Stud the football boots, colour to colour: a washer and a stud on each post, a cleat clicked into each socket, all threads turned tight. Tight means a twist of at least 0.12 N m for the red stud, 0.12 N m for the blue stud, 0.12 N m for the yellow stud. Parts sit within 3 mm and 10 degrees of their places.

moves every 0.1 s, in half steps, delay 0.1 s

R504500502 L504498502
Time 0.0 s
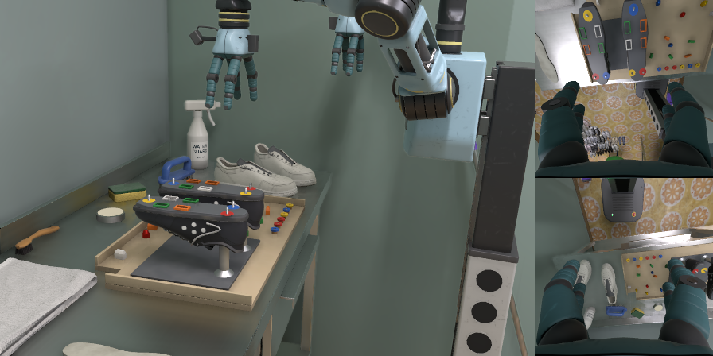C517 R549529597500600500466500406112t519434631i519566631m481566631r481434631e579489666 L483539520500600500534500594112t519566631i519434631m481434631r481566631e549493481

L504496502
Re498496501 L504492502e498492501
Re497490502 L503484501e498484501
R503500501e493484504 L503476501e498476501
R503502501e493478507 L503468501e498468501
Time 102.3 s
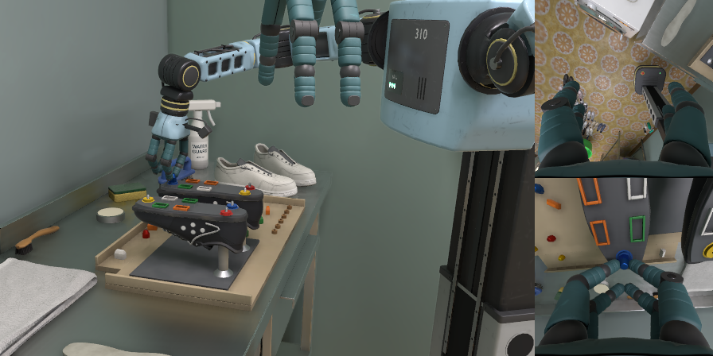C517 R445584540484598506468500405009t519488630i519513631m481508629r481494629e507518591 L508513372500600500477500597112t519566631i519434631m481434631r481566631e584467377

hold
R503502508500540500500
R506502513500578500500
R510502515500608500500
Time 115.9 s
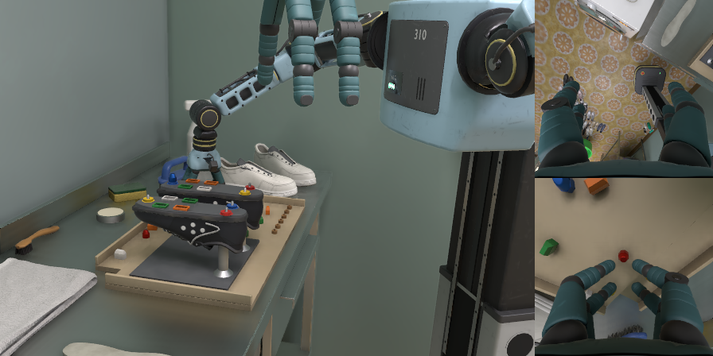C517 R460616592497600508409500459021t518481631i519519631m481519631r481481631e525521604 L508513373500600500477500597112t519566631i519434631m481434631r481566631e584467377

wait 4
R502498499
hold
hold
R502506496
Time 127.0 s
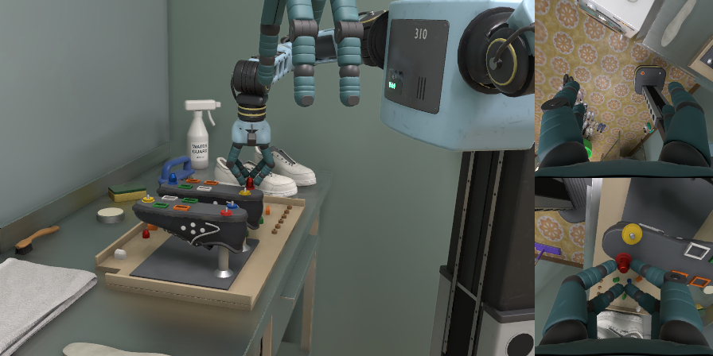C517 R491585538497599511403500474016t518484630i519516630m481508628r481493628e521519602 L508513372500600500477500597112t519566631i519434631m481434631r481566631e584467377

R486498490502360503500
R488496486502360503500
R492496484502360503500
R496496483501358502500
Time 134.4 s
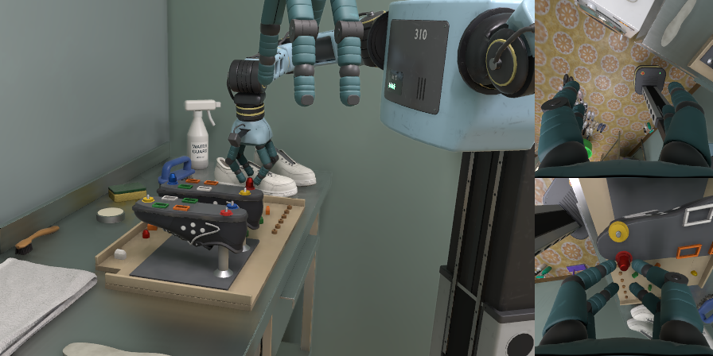C517 R493584538503599517402500518019t518483630i519518631m481516631r481484630e518521600 L508513372500600500477500597112t519566631i519434631m481434631r481566631e584467377

R483500497500358500500
R486500493500358500500
R487498492500358500500r500499500
R489498488500358500500
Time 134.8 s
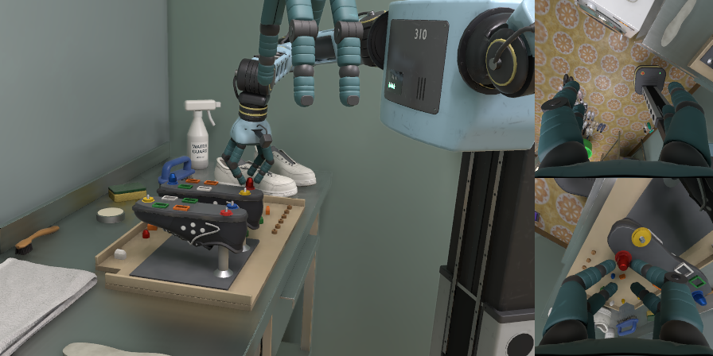C517 R489584537490599514420500441020t518482631i519518631m481517631r481483631e520520602 L508513373500600500477500597112t519566631i519434631m481434631r481566631e584467377

R493498486501358502500
R496500483501358502500
R500500483500358500500
R502500482500358500500
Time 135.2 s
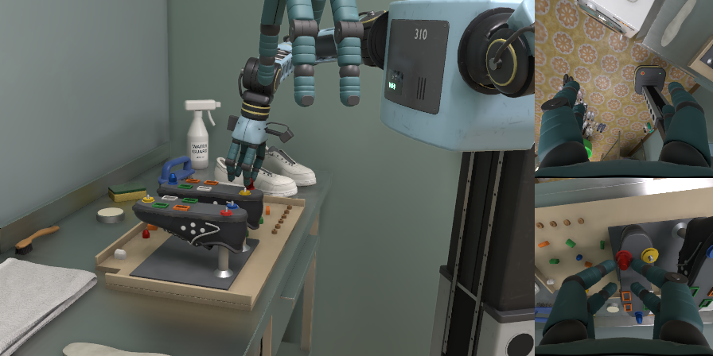C517 R488584534483598502489500401020t518482631i519518631m481517631r481482631e524518604 L508513373500600500477500597112t519566631i519434631m481434631r481566631e584467377

R506498484498358501500
R509498484498358501500
R513498487498358501500
R517498489500358500500
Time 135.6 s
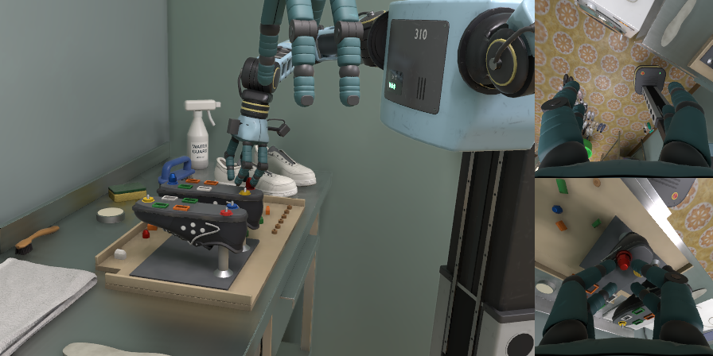C517 R489584531487599489565500424020t518482631i519518631m481517631r481482631e527516606 L508513373500600500477500597112t519566631i519434631m481434631r481566631e584467377

R519500492500356500500e497492502
R521500495498356501500
R519498499498358501500
R521498503498358501500
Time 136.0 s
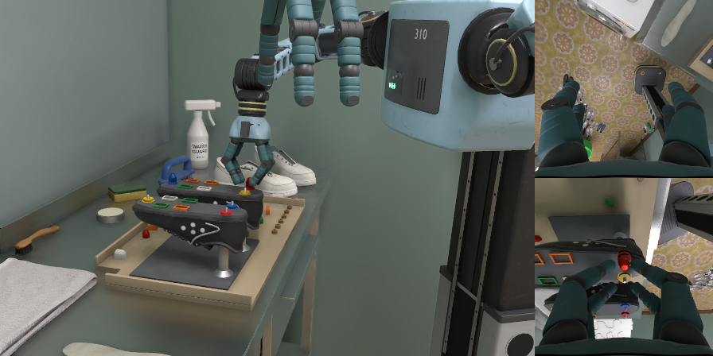C517 R492584530500598483600500496020t518482631i519518631m481517631r481482631e526515606 L508513373500600500477500597112t519566631i519434631m481434631r481566631e584467377

R519498506501358502500
R518500509500364500500
R513500508500402500500
hold
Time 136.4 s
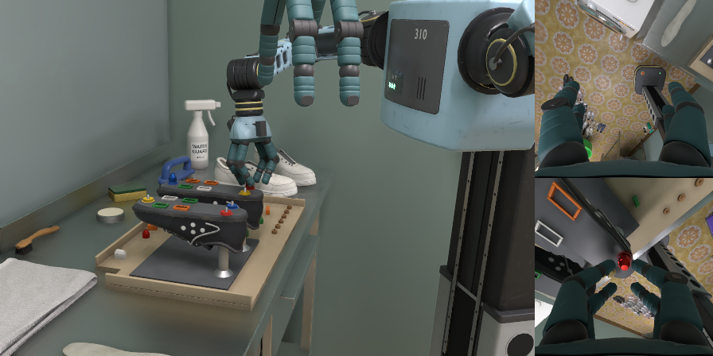C517 R495584531512598488573500569020t518482631i519518631m481517631r481482631e523517604 L508513373500600500477500597112t519566631i519434631m481434631r481566631e584467377

hold
hold
hold
hold
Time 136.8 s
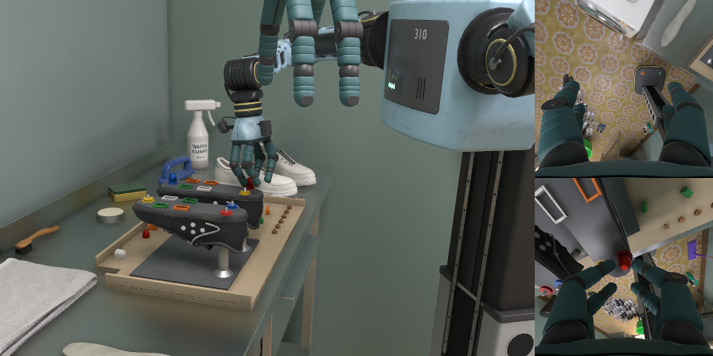C517 R495584531514598489562500579020t518482631i519518631m481517631r481482631e523517604 L508513373500600500477500597112t519566631i519434631m481434631r481566631e584467377

Rt500506499i500496500m500496500r500504500
R503498501
Rt500506500i500496500m500496500r500504500
Rt501500500i500501500m500496500r500504500
R503500501t500505498i500491497m500493497r500507497
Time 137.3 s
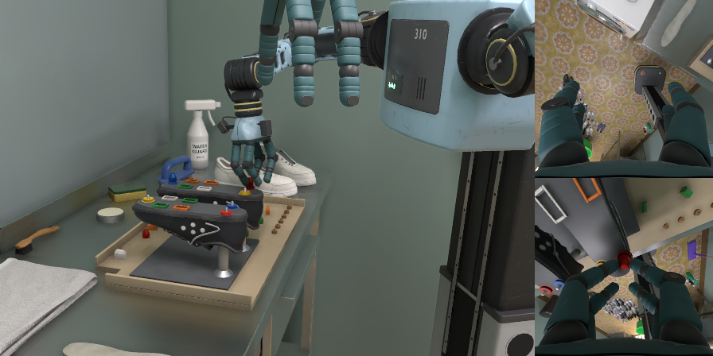C517 R495583531514598489562500579013t518486631i519516631m481514631r481486631e523517604 L508513373500600500477500597112t519566631i519434631m481434631r481566631e584467377

R500504500500506500500
R496504498500546500500t500506498i500490497m500494498r500506498
R491502494500590500500
R488502493500622500500r500502500
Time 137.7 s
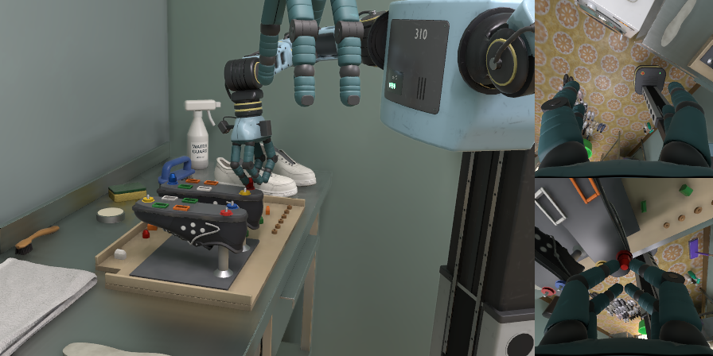C517 R495584531512598488572500570010t518488630i519514631m481507628r481492628e524517605 L508513373500600500477500597112t519566631i519434631m481434631r481566631e584467377

R484502494500636500500
R483504497498642501500
R482502502498644501500
R483502507498644501500
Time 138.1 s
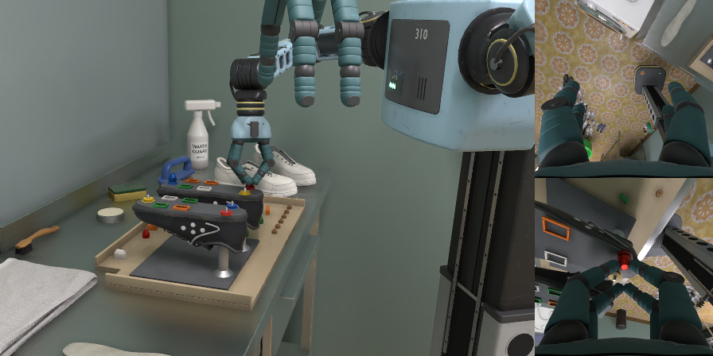C517 R492584530500599483600500500010t518488630i519514631m481507629r481493629e527516606 L508513372500600500477500597112t519566631i519434631m481434631r481566631e584467377

R484504508498644501500e498494501
R486504512498644501500e493496497
R488504515498644501500e489500495
R492504517498644501500e487510492
